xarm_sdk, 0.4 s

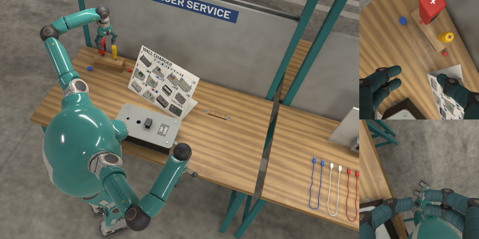R 291 -396 320, 1 0 -100, -83 -56 -1, 15, tips 0 -17 129, 12 15 130, -12 15 130. L 299 553 295, 0 0 -100, 99 14 0, 57, tips 0 38 146, 12 -37 147, -12 -37 146. Base. Camera -112 -962 1737, 32 49 -81, 89 -45 8
right.set_servo_cartesian([291.1, -396.5, 320.1, -179.6, 0.0, -56.1])
right.set_gripper_position(99)
right.move_thumb(0.0, -16.7, 129.1)
right.move_index(11.5, 15.4, 130.3)
right.move_middle(-11.5, 14.9, 130.0)
left.set_servo_cartesian([299.1, 552.9, 295.0, 179.9, 0.0, 97.9])
left.set_gripper_position(385)
left.move_thumb(0.0, 37.5, 145.6)
left.move_index(11.5, -36.5, 146.5)
left.move_middle(-11.5, -36.8, 146.1)
base.move(0.0, 0.0, 0.0)

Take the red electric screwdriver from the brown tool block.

right.set_servo_cartesian([291.2, -396.7, 320.1, -179.7, 0.0, -56.1])
right.move_thumb(0.0, -16.2, 129.2)
right.move_index(11.5, 15.2, 130.1)
right.move_middle(-11.5, 14.4, 130.0)
left.set_servo_cartesian([306.0, 637.4, 282.4, 180.0, 0.1, 123.2])
left.set_gripper_position(388)
left.move_thumb(0.0, 37.8, 145.6)
left.move_index(11.5, -36.5, 146.6)
left.move_middle(-11.5, -37.2, 146.2)
